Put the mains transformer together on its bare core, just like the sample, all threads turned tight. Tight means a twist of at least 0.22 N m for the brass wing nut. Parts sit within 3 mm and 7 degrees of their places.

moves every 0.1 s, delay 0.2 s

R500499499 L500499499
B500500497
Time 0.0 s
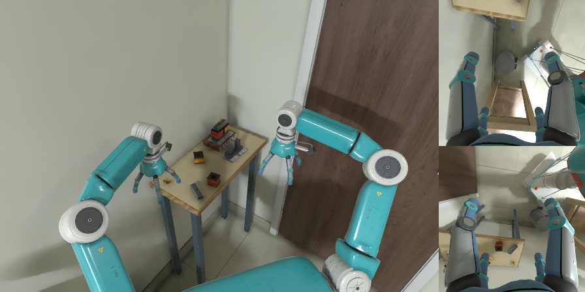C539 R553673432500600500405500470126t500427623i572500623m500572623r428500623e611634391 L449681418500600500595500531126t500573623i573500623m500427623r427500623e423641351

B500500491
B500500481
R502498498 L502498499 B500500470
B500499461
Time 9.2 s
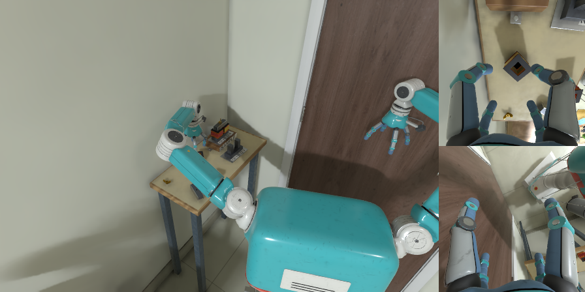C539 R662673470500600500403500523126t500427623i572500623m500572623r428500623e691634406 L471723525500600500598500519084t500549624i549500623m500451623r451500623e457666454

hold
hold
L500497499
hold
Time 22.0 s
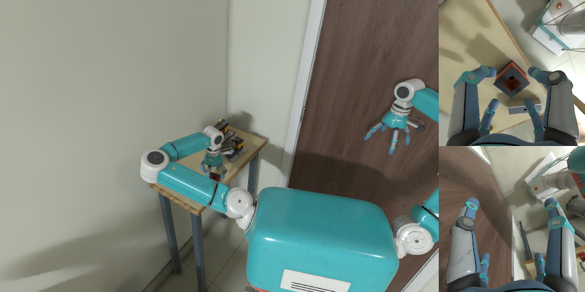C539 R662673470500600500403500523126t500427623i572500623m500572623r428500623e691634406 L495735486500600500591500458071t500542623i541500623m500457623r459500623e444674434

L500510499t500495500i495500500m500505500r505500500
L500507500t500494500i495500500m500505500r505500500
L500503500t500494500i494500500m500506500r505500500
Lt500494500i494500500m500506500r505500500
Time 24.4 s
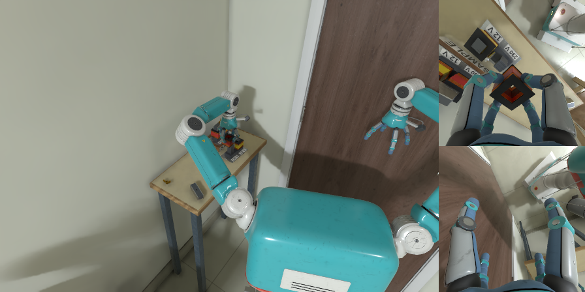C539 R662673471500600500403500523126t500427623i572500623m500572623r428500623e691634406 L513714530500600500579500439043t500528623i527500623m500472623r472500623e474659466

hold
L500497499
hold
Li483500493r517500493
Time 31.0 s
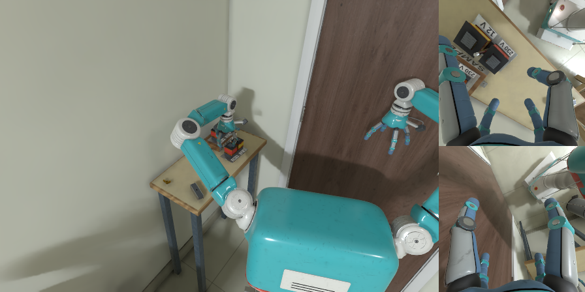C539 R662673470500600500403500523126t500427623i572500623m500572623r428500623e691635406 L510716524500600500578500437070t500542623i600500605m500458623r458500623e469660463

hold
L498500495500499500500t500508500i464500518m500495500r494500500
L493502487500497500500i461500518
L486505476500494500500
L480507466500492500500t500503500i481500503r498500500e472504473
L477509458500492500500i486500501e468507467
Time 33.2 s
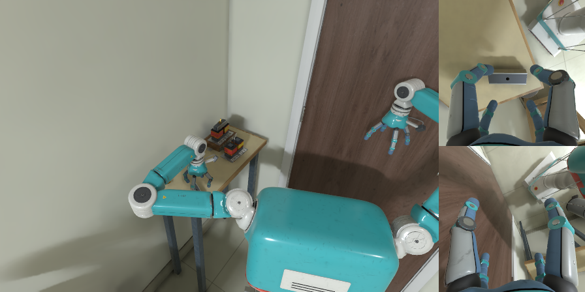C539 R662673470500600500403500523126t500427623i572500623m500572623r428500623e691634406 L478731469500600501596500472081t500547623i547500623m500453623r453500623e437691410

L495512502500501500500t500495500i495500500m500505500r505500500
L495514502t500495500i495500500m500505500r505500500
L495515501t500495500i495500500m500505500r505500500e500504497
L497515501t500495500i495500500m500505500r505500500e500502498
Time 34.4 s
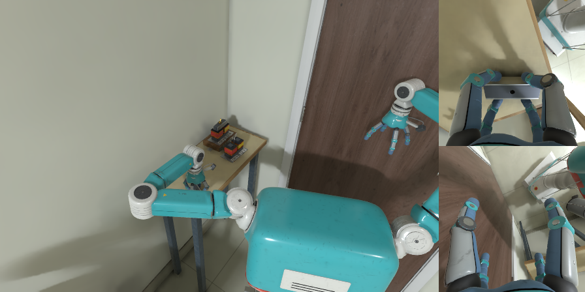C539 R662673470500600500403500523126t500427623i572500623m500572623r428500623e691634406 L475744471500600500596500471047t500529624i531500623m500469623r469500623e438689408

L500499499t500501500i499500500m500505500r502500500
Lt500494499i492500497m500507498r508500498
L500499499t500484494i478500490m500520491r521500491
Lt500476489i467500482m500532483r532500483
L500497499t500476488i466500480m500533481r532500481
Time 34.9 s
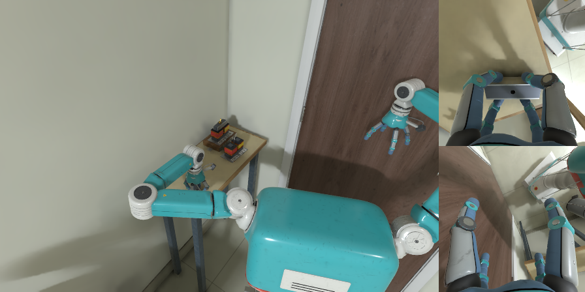C539 R662673470500600500403500523126t500427623i572500623m500572623r428500623e691634406 L475744471500600501596500471044t500530623i529500624m500472623r472500623e438689408

L500490500i467500481
L501482501500499500500
L507474507500491500500
L514468515500482501500
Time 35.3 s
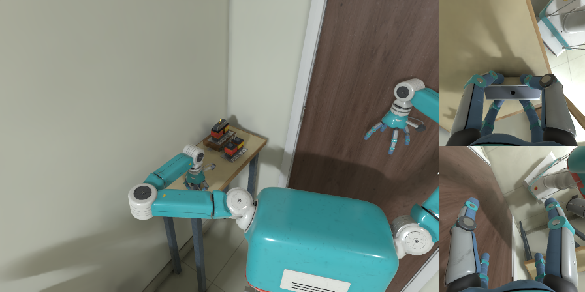C539 R662673470500600500403500523126t500427623i572500623m500572623r428500623e691634406 L475743471500600500596500471039t500526622i526500622m500474622r475500622e438689408

L525468527500473501500
L533471537500467500500
L536477543500464500500
L535480547500463500500
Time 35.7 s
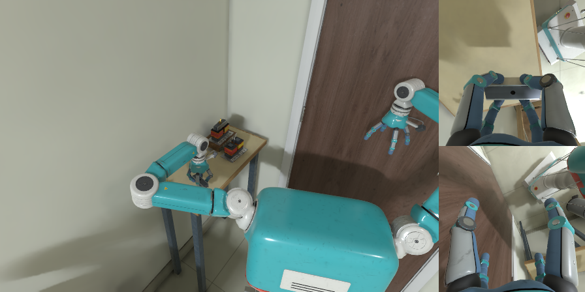C539 R662673470500600500403500523126t500427623i572500623m500572623r428500623e691634406 L481732477500600500600500495039t500526622i526500622m500474622r475500622e439683418

L532483549501463500500e530469551
L531484550501463501500
L530484550501463501500
L529486551501463500500
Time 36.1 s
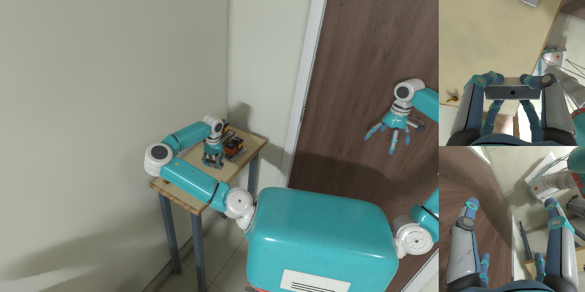C539 R662673470500600500403500523126t500427623i572500623m500572623r428500623e691634406 L496724497500600500588500547039t500526622i526500622m500474622r475500622e449669442

L528486552501464500500
L528486552501464500500e548488538
L526487549501464500500e549492534
L523487544501464500500
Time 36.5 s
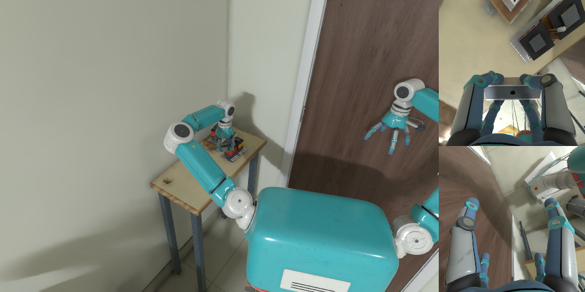C539 R662673471500600500403500523126t500427623i572500623m500572623r428500623e691634406 L509718519500600500551500586039t500526622i526500622m500474622r475500622e466661461

L517490533501469500500i467499481r531499482
L511492522501475500500i467499481r531499482
L505495510501486500500i467499481r531499482
Li467498481r531498482
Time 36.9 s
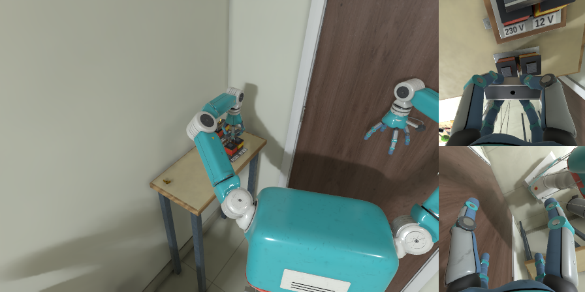C539 R662673471500600500403500523126t500427623i572500623m500572623r428500623e691634406 L520715538500600500502500600039t500526622i526500622m500474622r475500622e485659474

Li467498481r531498482
L499497499i467498482r531498482
L499498499500500500500i467498482r531498482
L498504498i467498482r531498482
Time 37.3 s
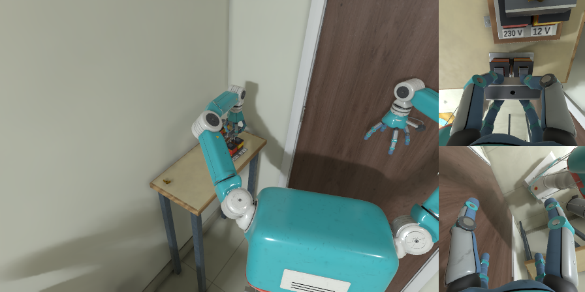C539 R662673471500600500403500523126t500427623i572500623m500572623r428500623e691634406 L521714541500600500490500599039t500526622i526500622m500474622r475500622e489660475

L497510497501500500500i467498482r531498482
L498511498i467498482r531498482
L500509498i467498482r531498482
L500509499500500499500i467498482r531498482
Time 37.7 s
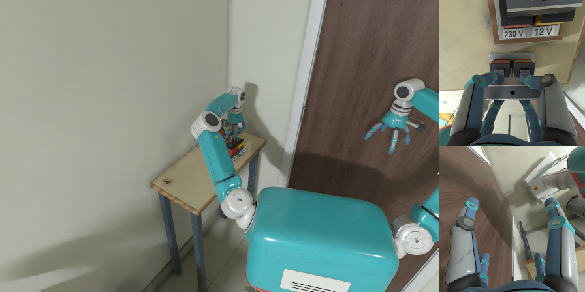C539 R662673471500600500403500523126t500427623i572500623m500572623r428500623e691634406 L520717541500600501490499599039t500526622i526500623m500474622r475500622e487660475

L499511499i467498482r531498482
L499513499i467498482r531498482
L499516499i467498481r531498481
L500512499i467498481r531498482
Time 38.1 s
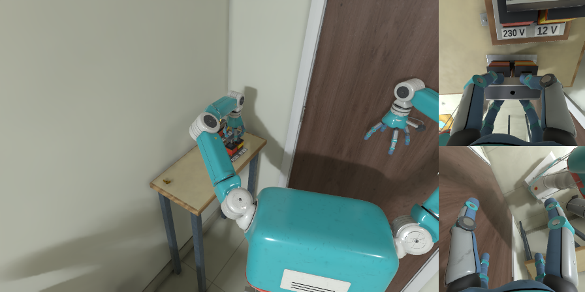C539 R662673471500600500403500523126t500427623i572500623m500572623r428500623e691634406 L520722541501600501490499599039t500526622i526500623m500474622r475500622e486662476

L499515499i468497482m501531482r531497482
hold
L499499499
L499498499
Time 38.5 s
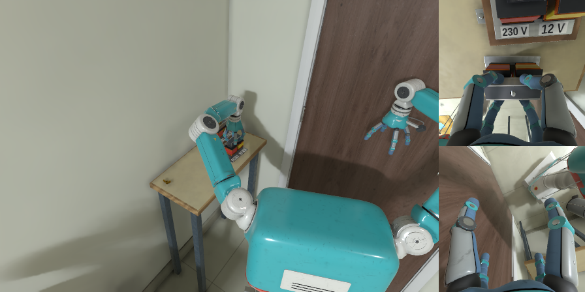C539 R662673471500600500403500523126t500427623i572500623m500572623r428500623e691634406 L520728541501600501490499599039t500526622i526500623m500474622r474500622e485664477

hold
L500499500t500483493i474500488m500525488r525500488
L499498500t500494498i490500497m500509497r509500497
L499498499t500501500i501500500m500499500r499500500
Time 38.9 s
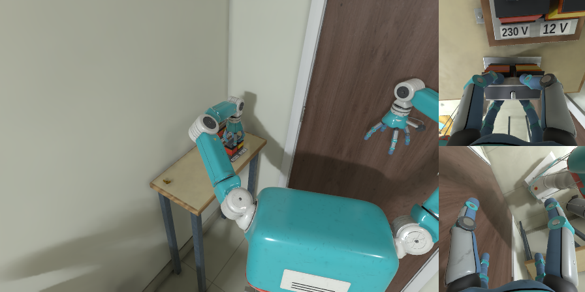C539 R662673470500600500403500523126t500427623i572500623m500572623r428500623e691634406 L520728541501600501490499599039t500526622i526500623m500474622r475500622e485665477

L499498499t500502500i502500500m500498500r498500500
Lt500503500i503500500m500497500r497500500
Lt500504500i504500500m500497500r497500500
L500496499t500509500i509500500m500492500r491500500
L500488499t500507500m500491500r490500500
L498478497500499500500i505500500m500494500r494500500
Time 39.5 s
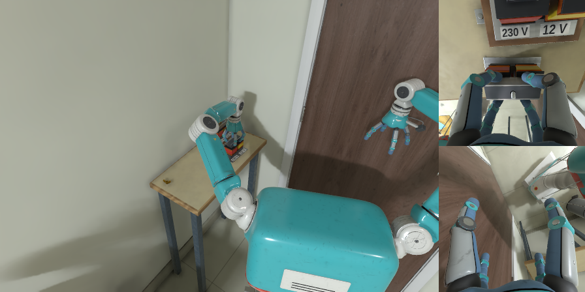C539 R662673470500600500403500523126t500427623i572500623m500572623r428500623e691634406 L520728541501600501490499599048t500532622i531500623m500470623r470500623e485665477

L488472486500493500500e489484486
L476472474500485500500t500500501
L466481465500476500500
L460490459500470500500
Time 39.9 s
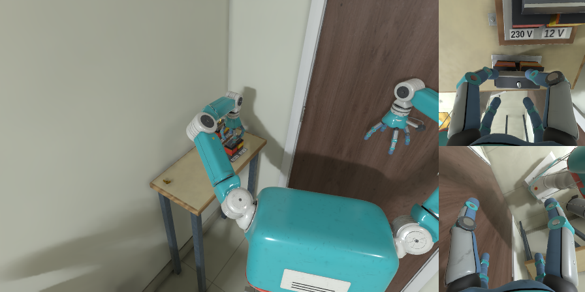C539 R662673471500600500403500523126t500427623i572500623m500572623r428500623e691634406 L517719537501600501483499598061t500537622i537500623m500463623r462500623e483661474

L458497457499467500500
L458500457499466500500
L457502459499467500500
L455504461499467500500
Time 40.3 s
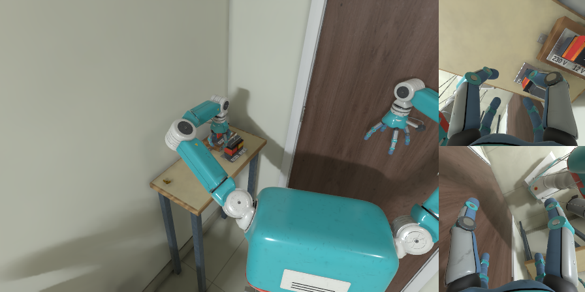C539 R662673470500600500403500523126t500427623i572500623m500572623r428500623e691634406 L500716520500600501442499581061t500537623i537500623m500463623r462500623e466658458

L453508463499466501500
L453512465499466501500
L452515468499466500500
L452517471499467500500
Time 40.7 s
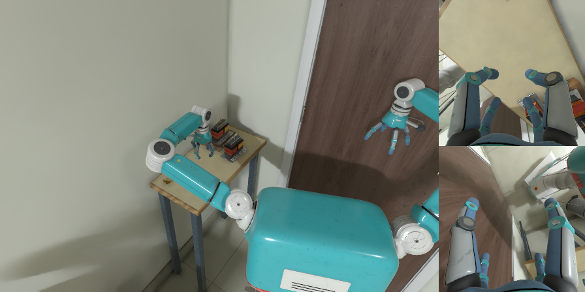C539 R662673470500600500403500523126t500427623i572500623m500572623r428500623e691634406 L480719504500600501410499543061t500537623i537500623m500463623r462500623e449667441

L451519473499467500500
L451521474499466500500e489525464
L454521478500466501500
L458520481500468501500
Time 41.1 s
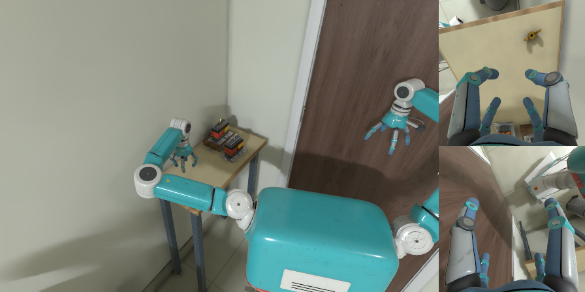C539 R662673470500600500403500523126t500427623i572500623m500572623r428500623e691634406 L459727492500600500400500495061t500537623i537500623m500463623r462500623e440682424

L468515487500473500500
L479510492500479500500
L489504496499488500500
L497500498500496500500
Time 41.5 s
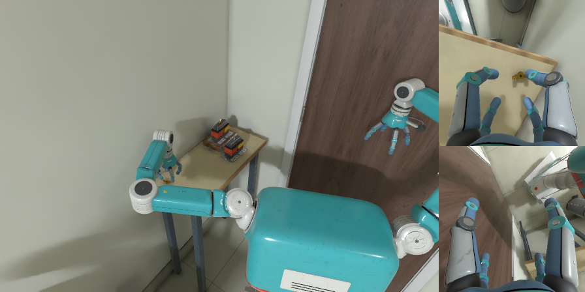C539 R662673470500600500403500523126t500427623i572500623m500572623r428500623e691634406 L443735485500600501412501452061t500537623i537500623m500463623r462500623e438688413

hold
hold
L499502502500501500500t500495500i496500500m500504500r504500500
L497505504500502500500i495500500r505500500
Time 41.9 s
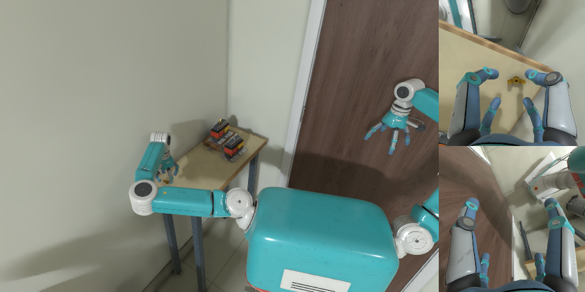C539 R662673470500600500403500523126t500427623i572500623m500572623r428500623e691634406 L441735484500600501416501446061t500537623i537500623m500463623r462500623e438689412

L496509505t500494500i495500500m500505500e500502504
L496511504500502500500t500494500i495500500m500504500r505500500
L497512503t500494500i495500500m500504500r504500500
L498512501t500494500i495500500m500504500r504500500
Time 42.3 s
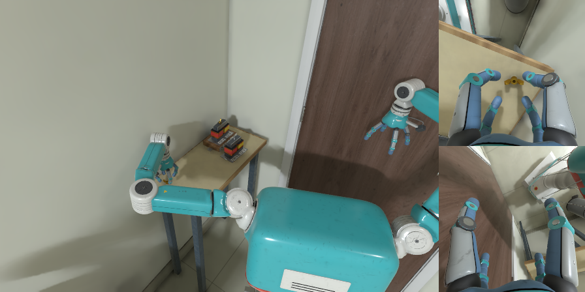C539 R662673470500600500403500523126t500427623i572500623m500572623r428500623e691634406 L440739486500600500415500448051t500531623i532500623m500467623r467500623e438688413

L499510501t500494500i495500500m500504500r504500500e501493502
L500508500t500494500i495500500m500504500r504500500
L500507500500500501500t500494500i495500500m500504500r504500500
L500505499t500494500i495500500m500504500r504500500
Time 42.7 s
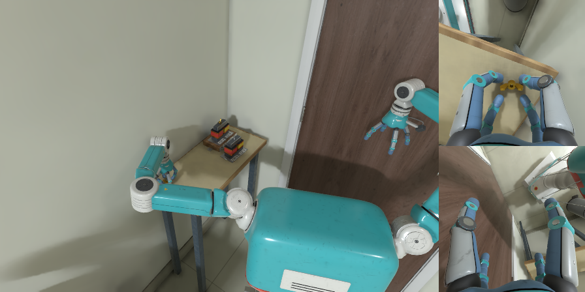C539 R662673470500600500403500523126t500427623i572500623m500572623r428500623e691634406 L439744487500600500414500449039t500524623i527500623m500471623r471500623e438687414

L500503499t500494500i495500500m500504500r504500500
Lt500495500i495500500m500504500r504500500
L500501500t500494500i495500500m500504500r504500500
R500499500 Lt500494500i495500500m500504500r504500500
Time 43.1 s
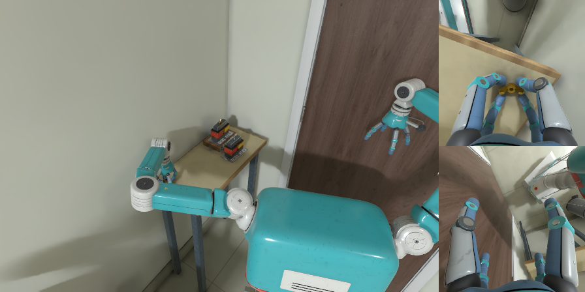C539 R662673470500600500403500523126t500427623i572500623m500572623r428500623e691635406 L439746487499600500414500449028t500517624i521500623m500476623r476500623e438686414

Lt500494500i495500500m500504500r504500500
Lt500494500i495500500m500504500r505500500
Lt500494499i495500500m500504500r505500500
Lt500494499i495500500m500504500r505500500
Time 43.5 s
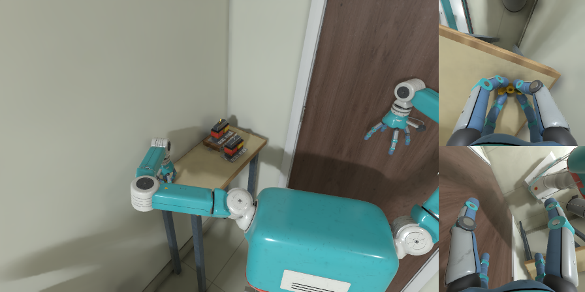C539 R662673470500600500403500523126t500427623i572500623m500572623r428500623e691635406 L439746487499600500414499449017t500511624i516500623m500480623r480500623e438686414

Lt500497500i495500500m500502500r505500500
Lt500500499i499500500m500499500r505500500
Lt500498499i498500499m500502499r501500499
Lt500494497i492500496m500509497r506500497
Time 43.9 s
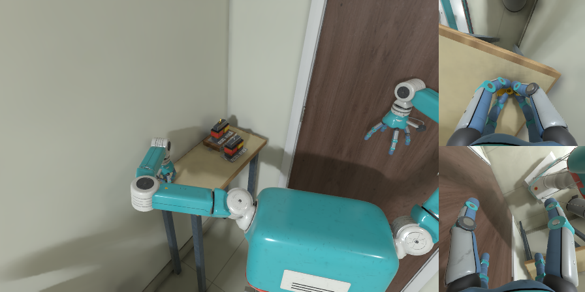C539 R662673470500600500403500523126t500427623i572500623m500572623r428500623e691635406 L439745487499600500414500449012t500507624i512500624m500481624r485500624e438686414

L500500499t500490495i487500493m500514494r511500494
L500493499t500488493i484500491m500516492r514500492
L501485500r512500494
L509477506t500492496i490500495m500511495r506500497
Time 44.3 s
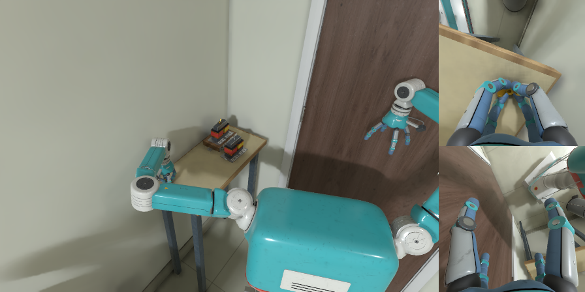C539 R662673470500600500403500523126t500427623i572500623m500572623r428500623e691635406 L439745487500600500414500449010t500506623i510500623m500483623r488500622e438686414

L520472513t500493496
L533473522
L542476529t500492496
L547480532
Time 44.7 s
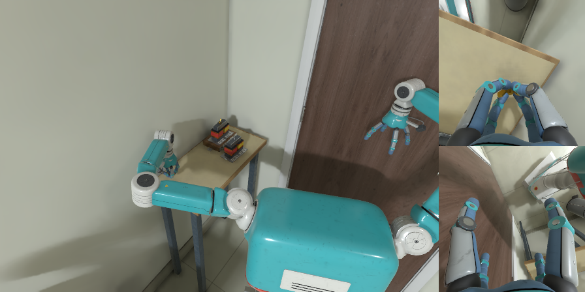C539 R662673470500600500403500523126t500427623i572500623m500572623r428500623e691635406 L445736491500600501414500449010t500506623i510500623m500483623r488500622e438684417

L548483532
L548485532
L548485532e524475541
L549485532
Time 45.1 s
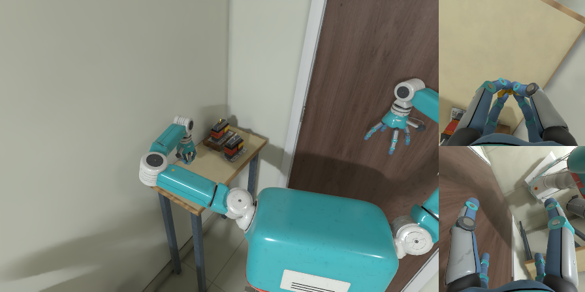C539 R662673470500600500403500523126t500427623i572500623m500572623r428500623e691635406 L466728505500600500414500449010t500506623i510500623m500483623r488500622e443675433

L549484533
L548486532
L548485533
L549485532
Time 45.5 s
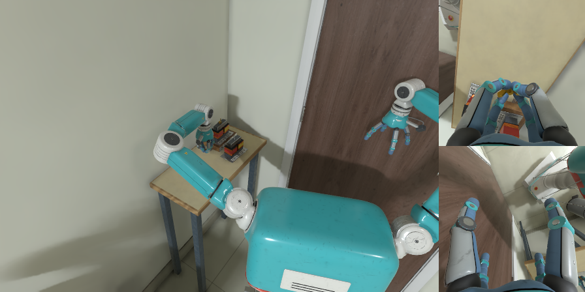C539 R662673470500600500403500523126t500427623i572500623m500572623r428500623e691634406 L487723519500600500414500449010t500506623i510500623m500483623r488500622e455665451

L549485531501500500500
L546486530
L541487527t500492495m501511495
L531489520m501511495
